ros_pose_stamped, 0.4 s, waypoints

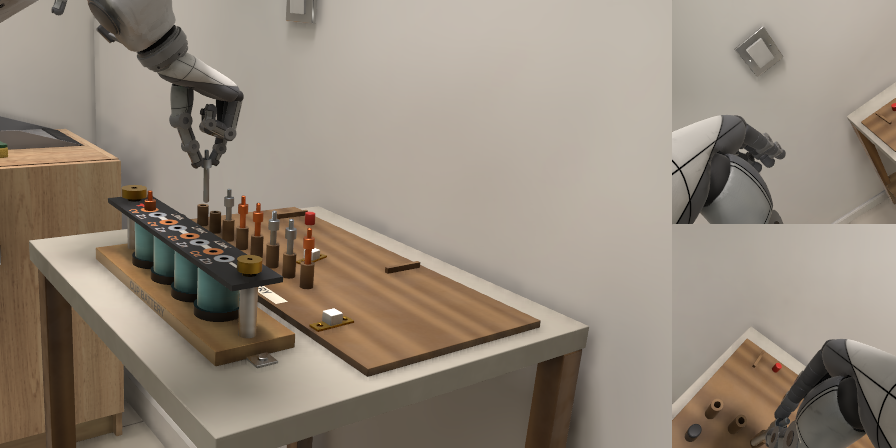R 581 56 127, 4 0 -100, 100 -1 4, 1, tips 17 38 134, 17 63 135, 7 48 68, -11 46 60. L 540 343 305, 0 0 -100, -100 0 0, 104, tips 9 10 133, 25 -112 135, 6 -113 135, -11 -113 131. Base. Camera 111 -868 343, 58 76 -28, 81 -59 7
right_pose: {position: {x: 0.5814, y: 0.0563, z: 0.1270}, orientation: {x: 0.711, y: 0.703, z: 0.014, w: 0.012}}
right_gripper: {position: 0.0010}
right_thumb: {thumb_x: 0.0165, thumb_y: 0.0382, thumb_z: 0.1340}
right_index: {index_x: 0.0171, index_y: 0.0627, index_z: 0.1350}
right_middle: {middle_x: 0.0066, middle_y: 0.0482, middle_z: 0.0681}
right_ring: {ring_x: -0.0107, ring_y: 0.0462, ring_z: 0.0602}
left_pose: {position: {x: 0.5398, y: 0.3429, z: 0.3046}, orientation: {x: 0.707, y: -0.707, z: 0.000, w: 0.002}}
left_gripper: {position: 0.1037}
left_thumb: {thumb_x: 0.0088, thumb_y: 0.0100, thumb_z: 0.1331}
left_index: {index_x: 0.0249, index_y: -0.1124, index_z: 0.1349}
left_middle: {middle_x: 0.0065, middle_y: -0.1126, middle_z: 0.1353}
left_ring: {ring_x: -0.0113, ring_y: -0.1132, ring_z: 0.1313}
base: {forward: 0.0000, left: 0.0000, turn_left: 0.000}

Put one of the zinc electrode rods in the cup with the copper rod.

right_pose: {position: {x: 0.4731, y: -0.0334, z: 0.1646}, orientation: {x: 0.711, y: 0.703, z: 0.012, w: 0.012}}
right_gripper: {position: 0.0000}
right_thumb: {thumb_x: 0.0172, thumb_y: 0.0515, thumb_z: 0.1293}
right_index: {index_x: 0.0190, index_y: 0.0505, index_z: 0.1306}
right_middle: {middle_x: 0.0066, middle_y: 0.0481, middle_z: 0.0680}
right_ring: {ring_x: -0.0107, ring_y: 0.0462, ring_z: 0.0601}
left_pose: {position: {x: 0.5394, y: 0.3425, z: 0.3050}, orientation: {x: 0.707, y: -0.707, z: -0.001, w: 0.001}}
